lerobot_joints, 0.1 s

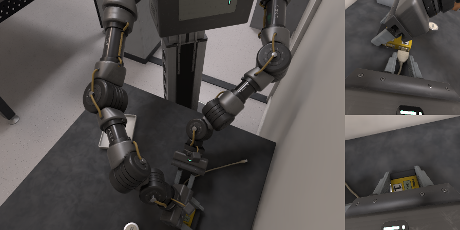R joints 59 25 -50 48 -58 -6 -143, 721 -217 876, 39 52 -76, 80 -60 0, 64. L joints 68 -17 -111 54 -15 -34 -74, 620 -232 875, 65 -47 -59, -59 -81 0, 30. Torso joints 798. Base. Camera 874 -334 1687, -56 15 -82, 27 96 0
{"right_j1.pos": 58.7, "right_j2.pos": 25.2, "right_j3.pos": -50.5, "right_j4.pos": 47.5, "right_j5.pos": -57.9, "right_j6.pos": -6.3, "right_j7.pos": -143.1, "right_grip.pos": 59, "left_j1.pos": 68.5, "left_j2.pos": -16.5, "left_j3.pos": -111.2, "left_j4.pos": 54.2, "left_j5.pos": -14.7, "left_j6.pos": -34.3, "left_j7.pos": -73.6, "left_grip.pos": 27, "t1.pos": 798.1, "forward.pos": 0.0, "left.pos": 0.0, "turn_left.pos": 0.0}

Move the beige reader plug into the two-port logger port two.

{"right_j1.pos": 57.2, "right_j2.pos": 25.2, "right_j3.pos": -50.0, "right_j4.pos": 49.3, "right_j5.pos": -56.7, "right_j6.pos": -8.6, "right_j7.pos": -141.0, "right_grip.pos": 50, "left_j1.pos": 68.0, "left_j2.pos": -17.9, "left_j3.pos": -111.2, "left_j4.pos": 50.4, "left_j5.pos": -14.5, "left_j6.pos": -32.0, "left_j7.pos": -74.3, "left_grip.pos": 0, "t1.pos": 797.6, "forward.pos": -0.1, "left.pos": 0.0, "turn_left.pos": 0.0}
